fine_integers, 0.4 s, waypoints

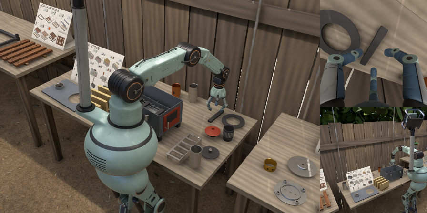R 634 -121 730, -1 0 -100, 7 100 0, 59, tips 0 -37 147, 32 19 147, -32 19 147. Base. Camera -873 -839 1902, 65 49 -58, 61 -79 0
63430,-12145,73033,-1087,-31339,-22,5878,0,-3723,14688,3245,1868,14656,-3239,1890,14665,0,0,0

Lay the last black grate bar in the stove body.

63471,-12091,72074,-1096,-31407,15,5879,0,-3627,14687,3206,1829,14646,-3203,1918,14655,2,1,0
